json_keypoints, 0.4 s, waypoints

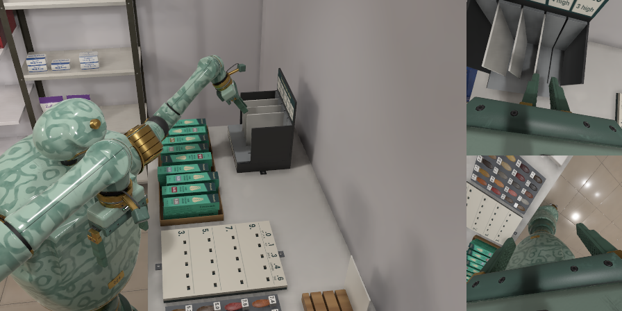R 332 -100 407, 0 0 -100, 0 -100 0, 110. L 90 761 216, 44 37 -82, 63 -77 0, 20. Base. Camera 891 -559 1140, -43 68 -60, 84 54 1
{"right": {"points": [332.6, -99.9, 526.8, 332.3, -35.0, 406.7, 332.4, -165.0, 406.9]}, "left": {"points": [36.8, 717.3, 313.9, 102.6, 745.8, 215.7, 77.5, 776.6, 215.7]}, "base": [0.0, 0.0, 0.000]}

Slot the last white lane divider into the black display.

{"right": {"points": [333.2, -99.7, 526.9, 332.8, -34.8, 406.8, 332.9, -164.8, 406.9]}, "left": {"points": [148.1, 663.3, 335.1, 218.9, 672.4, 236.6, 203.0, 708.9, 236.7]}}
